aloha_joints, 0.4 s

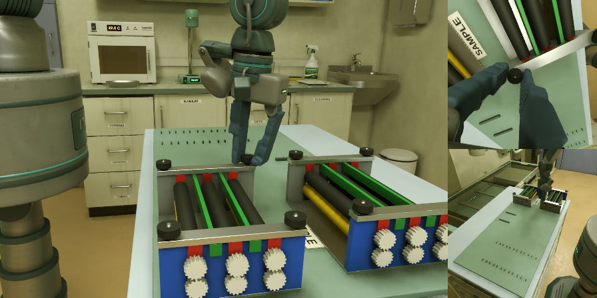R joints 38 49 96 1 41 -84, 473 -345 112, -7 7 -100, -71 70 10, 25. Torso joints 283. Base. Camera 296 -905 296, 24 93 -28, 97 -25 1
[0.669, 0.858, 1.669, 0.023, 0.707, -1.474, 0.27, 0.283, 0.000, 0.000, 0.000]

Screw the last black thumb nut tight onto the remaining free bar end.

[0.686, 0.846, 1.695, 0.156, 0.647, -0.647, 0.00, 0.283, 0.000, 0.000, 0.000]
